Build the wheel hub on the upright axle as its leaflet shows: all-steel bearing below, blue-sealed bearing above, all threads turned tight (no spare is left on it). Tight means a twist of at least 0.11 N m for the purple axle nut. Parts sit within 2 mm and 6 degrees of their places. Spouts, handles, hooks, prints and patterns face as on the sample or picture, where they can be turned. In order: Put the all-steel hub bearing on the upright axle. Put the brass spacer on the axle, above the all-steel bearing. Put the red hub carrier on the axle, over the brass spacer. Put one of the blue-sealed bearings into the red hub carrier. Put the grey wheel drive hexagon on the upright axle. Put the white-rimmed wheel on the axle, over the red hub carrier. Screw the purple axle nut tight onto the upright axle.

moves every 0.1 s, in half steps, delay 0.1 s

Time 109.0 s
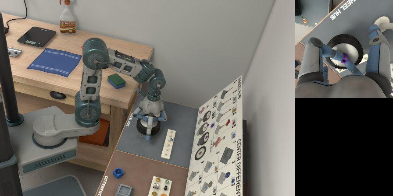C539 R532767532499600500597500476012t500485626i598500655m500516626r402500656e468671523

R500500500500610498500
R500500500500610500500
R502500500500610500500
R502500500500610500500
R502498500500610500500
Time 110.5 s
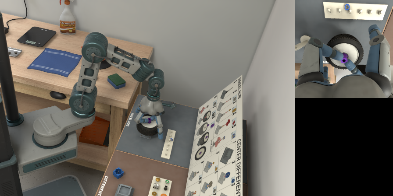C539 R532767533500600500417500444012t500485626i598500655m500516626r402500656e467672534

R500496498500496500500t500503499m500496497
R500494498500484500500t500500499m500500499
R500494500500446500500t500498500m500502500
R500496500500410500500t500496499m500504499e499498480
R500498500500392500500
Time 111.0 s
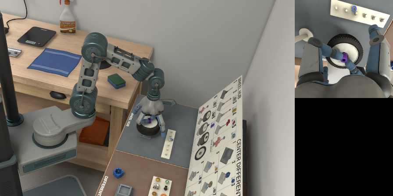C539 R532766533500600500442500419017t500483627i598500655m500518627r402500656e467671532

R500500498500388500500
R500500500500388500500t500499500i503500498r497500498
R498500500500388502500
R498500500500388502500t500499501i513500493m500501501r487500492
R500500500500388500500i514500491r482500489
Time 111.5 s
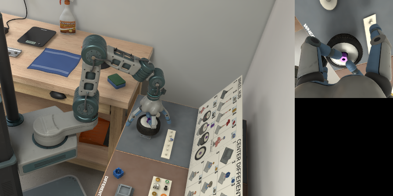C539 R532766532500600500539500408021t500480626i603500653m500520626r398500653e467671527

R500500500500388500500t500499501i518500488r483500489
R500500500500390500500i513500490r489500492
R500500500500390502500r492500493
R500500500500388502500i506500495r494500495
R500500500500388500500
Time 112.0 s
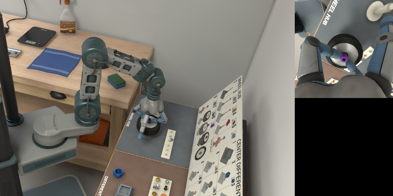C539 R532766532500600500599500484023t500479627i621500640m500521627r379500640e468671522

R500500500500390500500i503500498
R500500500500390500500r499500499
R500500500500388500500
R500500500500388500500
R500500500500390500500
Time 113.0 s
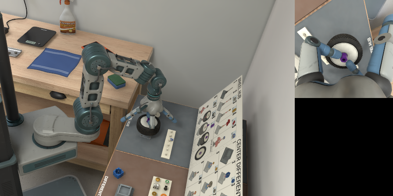C539 R532766532500600500470500596023t500479627i624500638m500521627r376500638e470671511

R500500500500388500500
R500500500500388500500
R500498500500388500500
R500498500500390500500
R500500500500394500500t500505500m500495500
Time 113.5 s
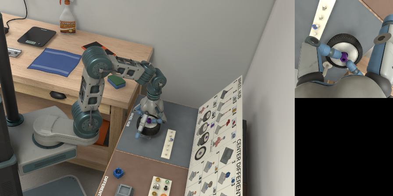C539 R532766533500600500403500525023t500479627i624500638m500521627r376500638e472672507

R500500500500418500500
R500500500500450500500t500505500
R500500500500486500500t500500499m500500499
R500500500500516500500t500502498i499500501m500497497r502500502
R500502500500556500500t500504496i495500504m500493494r507500506
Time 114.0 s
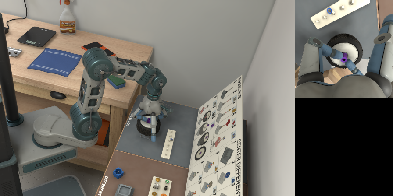C539 R532766532500600500401500490016t500483627i624500638m500518627r376500638e472672506

R500502500500590500500t500505495i493500506m500491493
R500502500500608500500t500504496i493500506r507500506
R500502500500610500500t500505497i493500505r507500505
R500500500500610500500i493500505m500493495r507500505
R500500500500610500500i493500505r507500505
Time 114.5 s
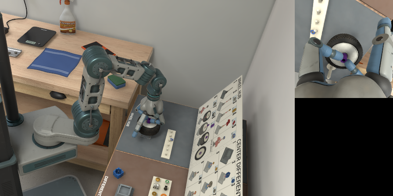C539 R532767532500600500431500572012t500485626i614500646m500516626r386500647e471671509

R500502500500610500500i493500505r507500505
R500502500500610500500i493500505r507500505
R500502500500610500500i493500504r507500504
R500502500500608500500
R500500500500608500500
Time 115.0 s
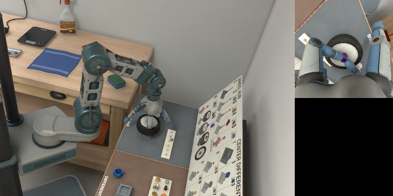C539 R532767533500600500523500597012t500485626i604500653m500516626r396500653e469671514

R500500500500610502500i496500502r504500502
R500502500500610502500i495500502r504500502
R500502500500610500500
R500500500500610500500i496500502r503500501
R500500498500608500500
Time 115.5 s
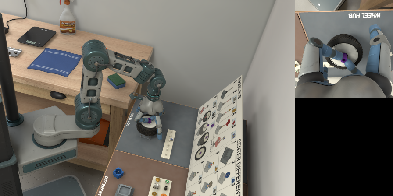C539 R532767533500600500595500533012t500485626i599500655m500516626r401500655e468671519

R500502498500608500500
R500502500500610500500
R500500500500610500500
R500500498500610500500
R500500498500610500500
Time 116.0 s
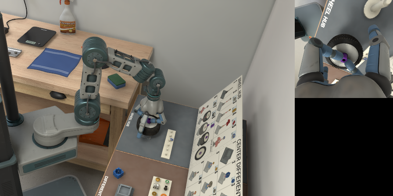C539 R532767533500600500579500439012t500485626i597500656m500516626r402500655e467671525

R500500498500610500500
R500500500500608500500
R500500500500608500500
R500500500500610500500
R500500500500610498500
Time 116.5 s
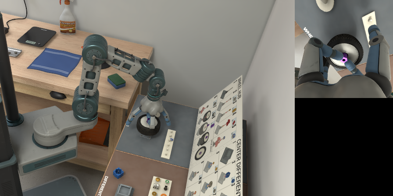C539 R532767533499600500491500400012t500485626i597500656m500516626r402500655e467671530

R500500500500610498500
R500500500500606500500
R500500500500588500500
R500500500500564500500
R500500500500536500500
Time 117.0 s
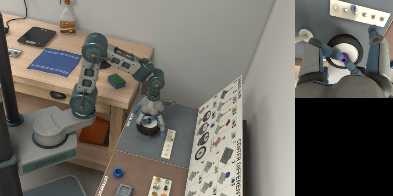C539 R532767533500600500420500440012t500485626i597500656m500516626r402500655e467672533

hold
hold
hold
R500500500500494500500t500502498m500496497
R500498500500482500500t500499500m500500499
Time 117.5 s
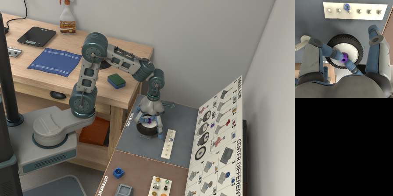C539 R532767533500600500417500444012t500485626i597500656m500516626r402500655e467672534

R500498500500446500500t500498500m500502500
R500500500500410500500t500496500m500504500
R500500500500392500500e501496478
R500500500500388500500
R500500498500388500500m500502500
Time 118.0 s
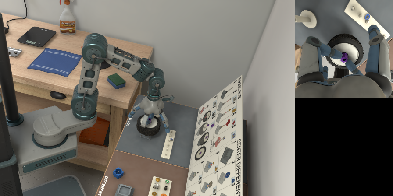C539 R532767533500600500479500402021t500480627i597500656m500520627r402500655e467671530

R500500500500388500500t500499500i509500495m500501500r491500496
R500500500500388500500i515500491r485500492
R500500500500388500500i515500491r485500491
R500500500500390500500t500499501i514500490m500501501r484500488
R500500500500390500500i511500492r489500492
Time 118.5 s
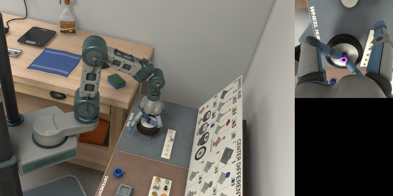C539 R532767533500600500572500430023t500479627i613500647m500521627r386500646e467671525

R500500500500388500500i509500493r490500492
R500500500500388502500
R500500500500390502500i505500496
R500500500500390500500
R500500498500388500500r499500499
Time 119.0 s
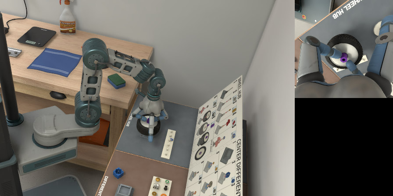C539 R532767533500600500597500524024t500479628i623500639m500521627r377500639e468671520

R500500500500388500500i501500499
R500500500500390500500
R500500500500390500500
R500500500500388500500
R500500500500388500500
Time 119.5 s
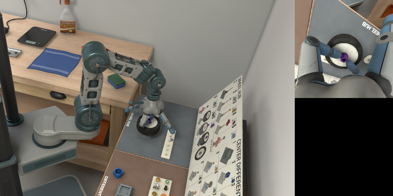C539 R532767533500600500530500595024t500479628i624500638m500521627r376500638e470671514

R500500500500388500500
R500500500500390500500
R500500500500390500500
R500500500500388500500
R500498500500388500500
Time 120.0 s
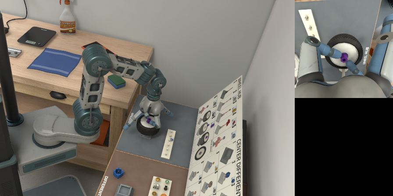C539 R532767532500600500435500576024t500479628i624500638m500521627r376500638e471671509

R500498500500390500500
R500500500500390500500
R500500500500394500500t500505500m500495500
R500500500500418500500
R500500500500450500500t500505500m500495500
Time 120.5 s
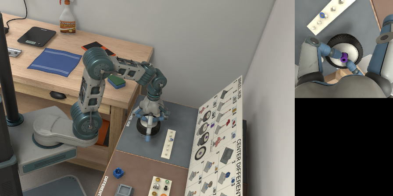C539 R532767532500600500400500493018t500482628i624500638m500519628r376500638e473672506

R500500500500484500500t500500499m500499500
R500500500500516500500t500502498i498500502m500497497r501500501
R500502500500558500500t500504496i495500505m500493494r504500504
R500502500500592498500t500506495i493500506m500491492r507500506
R500500500500606498500i493500506r507500506
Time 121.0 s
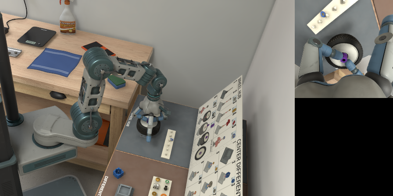C539 R532767532500600500402500521013t500484626i620500642m500516626r379500641e472671507

R500498500500610500500t500505497i493500505r507500506
R500498500500610500500i493500505r507500505
R500498500500610500500i493500505r507500505
R500498500500610500500i493500505m500492494r506500504
R500500500500608500500t500505496i493500505r507500505
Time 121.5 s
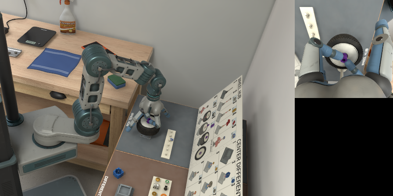C539 R532767532500600500465500594012t500485627i610500649m500516626r389500649e471671511

R500500500500608500500i493500504r507500504
R500500500500610500500
R500500500500610502500r501500500
R500498500500610500500i496500502r503500501
R500498500500610500500i496500502r504500502
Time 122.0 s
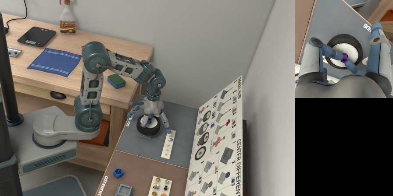C539 R532767533500600500560500580012t500485627i603500653m500516627r396500652e469671516

R500498500500608500500i495500502r506500503
R500500500500608500500
R500500500500610500500
R500498498500610500500
R500498498500610500500
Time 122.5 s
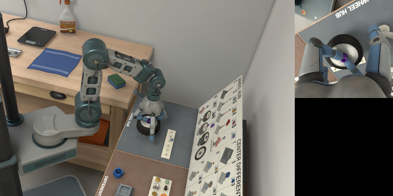C539 R532767533500600500600500494012t500485627i598500655m500516627r401500655e468671522

R500498500500610500500r502500501
R500498500500608498500
R500498498500608498500
R500498498500610500500
R500500500500610500500
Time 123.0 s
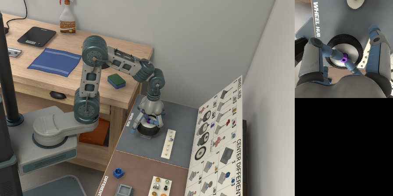C539 R532767533500600500549500413012t500485627i598500655m500516627r403500656e467671527

R500498500500610500500
R500498500500610498500
R500498500500608500500
R500498500500608500500
R500500500500606500500
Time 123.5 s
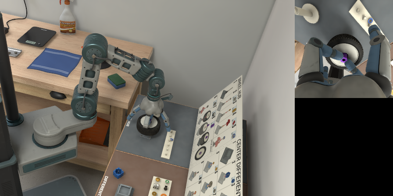C539 R532767532499600500454500411012t500485627i598500655m500516627r403500656e467671532

R500498500500588498500
R500498500500566498500
R500498500500536500500
hold
hold
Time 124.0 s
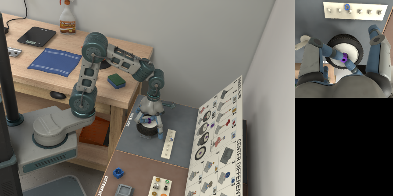C539 R532767532500600500417500445012t500485627i598500655m500516627r403500656e467672534

hold
R500498500500500500500
Rt500504497m500494495
R500498500500494500500t500501499m500498498
R500498500500482500500t500499500m500501500
R500498500500446500500t500497500m500503500
R500498500500410500500t500496499m500504499
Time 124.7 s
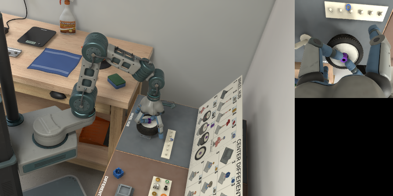C539 R532767532500600500423500437015t500483628i598500655m500517628r403500656e467672533

R500498500500392500500m500503499e499498478
R500500500500390500500
R498502498500388500500t500499500i508500496m500501500r492500496
R500500500500388500500t500499501i517500491r485500491
R500500500500388500500i518500489r479500487
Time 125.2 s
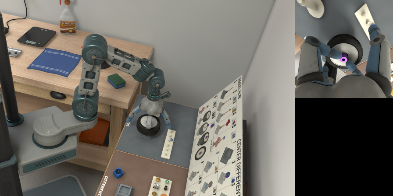C539 R532767532500600500509500400022t500480627i601500654m500521627r400500655e467671528

R500500500500388500500i516500489r484500489
R500500500500388500500r488500491
R500500500500390502500i506500494r493500494
R500500500500390502500i505500495r495500495
R500500500500388500500i504500496
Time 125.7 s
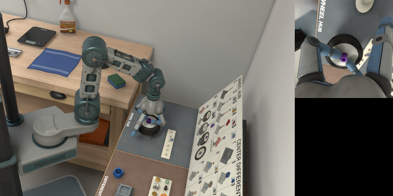C539 R532767532500600500589500455023t500479627i620500642m500521627r379500641e468671523

R498498500500388500500
R500500500500390500500
R500500500500390500500
R500500500500388500500
R500500498500388500500
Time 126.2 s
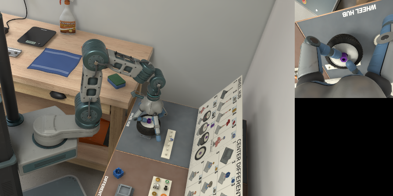C539 R532767533500600500585500553023t500479627i623500638m500521627r376500639e468671517

R500500500500390502500
R500500500500390500500
R500500500500388500500
R500500500500388500500
R500500500500390500500
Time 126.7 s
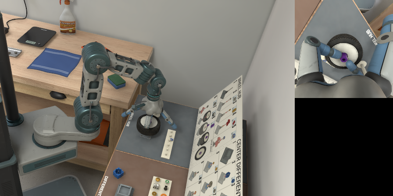C539 R532767532500600500500500600023t500479627i623500638m500521627r376500639e470671512

R500500500500390500500
R500498500500388500500
R500500500500388500500
R500500500500390500500
R500500500500390500500
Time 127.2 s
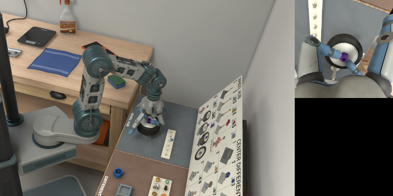C539 R532767532500600500415500553023t500479627i623500638m500521627r376500639e472671508

R500500500500394500500t500505500m500495500
R500500500500418500500
R500498500502448500500t500505500
R500500500502484500500t500500499m500500499
R500500500500518500500t500502497i498500502m500497496r501500501
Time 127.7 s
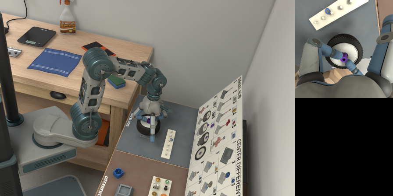C539 R532767532500600500401500484016t500483628i623500638m500518628r376500639e473672505

R500500500500560500500t500504496i496500504m500493494r504500504
R500500500500594500500t500506495i493500506m500491493r507500506
R500500500500610498500t500505496i493500505m500492494r507500506
R500500500498614500500t500505496i493500505m500492494r507500506
R500500500500614500500i493500505r507500505
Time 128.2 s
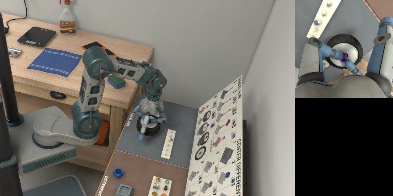C539 R532767532500600500414500551014t500484627i616500644m500517626r383500644e471671508

R500500500500614500500i493500505r506500505
R500498500500614500500i493500505r505500504
R500500500500612502500i493500505r506500504
R500500500500612500500i493500504r502500502
R500500500500614500500i492500504
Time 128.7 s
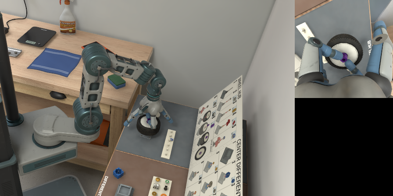C539 R532767533500600500499500600014t500484627i607500651m500516626r391500651e470671513

R500500500500614500500r501500500
R500500500500614500500i494500503r499500500
R500498500500612500500
R500498498500612502500r503500502
R500500498500614502500r501500500
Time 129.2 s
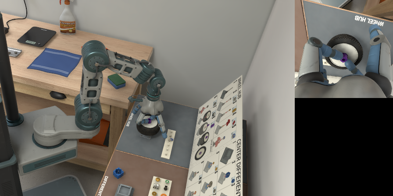C539 R532767533500600500585500552014t500484627i598500655m500517626r391500650e469671519

R500500500500614500500
R500498500500614498500r501500500
R500500498500612500500r505500503
R500500498500612500500r507500504
R500498500500614500500
